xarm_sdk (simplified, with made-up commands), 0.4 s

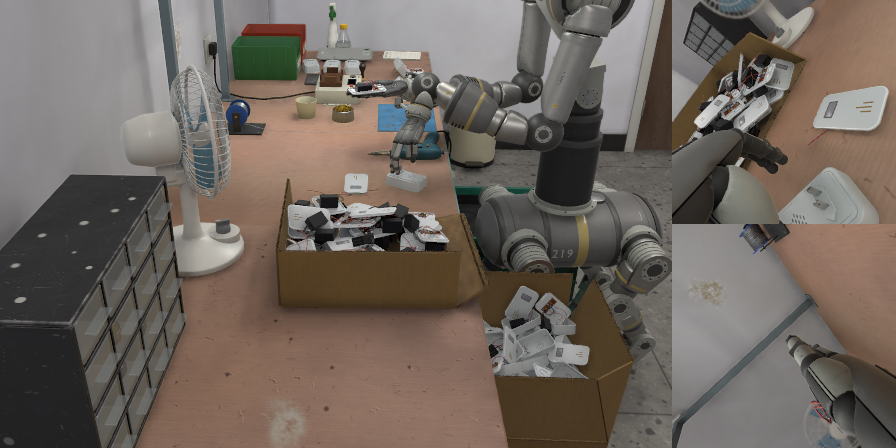R 602 -31 983, 52 20 83, 81 18 -55, 25, tips 47 87 62, 23 120 81, 3 129 86, -15 122 82, -33 101 74. L 539 215 807, -5 9 -100, -60 -80 -4, 77, tips 13 6 104, 20 -85 106, 6 -84 105, -8 -34 55, -18 -33 50. Camera 791 1845 1533, -4 -88 -48, -100 5 -1
right.set_servo_cartesian([601.9, -31.5, 982.8, -33.5, -3.9, -74.8])
right.set_gripper_position(260)
right.move_thumb(47.0, 87.3, 62.4)
right.move_index(22.8, 120.4, 81.5)
right.move_middle(3.4, 128.6, 85.7)
right.move_ring(-15.2, 121.9, 81.8)
right.move_little(-33.3, 101.5, 73.9)
left.set_servo_cartesian([538.8, 214.8, 806.9, -177.6, 5.1, -37.0])
left.set_gripper_position(816)
left.move_thumb(12.5, 5.6, 104.3)
left.move_index(20.1, -84.6, 105.6)
left.move_middle(5.8, -84.3, 105.5)
left.move_ring(-8.4, -34.2, 55.2)
left.move_little(-17.9, -32.9, 49.7)

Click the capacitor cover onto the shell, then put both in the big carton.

right.set_servo_cartesian([601.9, -31.8, 983.1, -33.4, -4.0, -74.9])
right.set_gripper_position(261)
right.move_thumb(46.6, 87.8, 62.6)
right.move_index(22.7, 120.3, 81.6)
right.move_middle(4.1, 129.3, 85.5)
right.move_ring(-15.1, 121.4, 82.5)
right.move_little(-33.4, 102.7, 71.6)
left.set_servo_cartesian([535.9, 215.0, 797.4, -177.6, 5.1, -37.2])
left.set_gripper_position(771)
left.move_thumb(12.6, -0.2, 105.4)
left.move_index(20.1, -83.0, 106.1)
left.move_middle(5.2, -82.4, 105.5)
left.move_ring(-8.5, -34.2, 54.7)
left.move_little(-17.5, -32.5, 49.3)
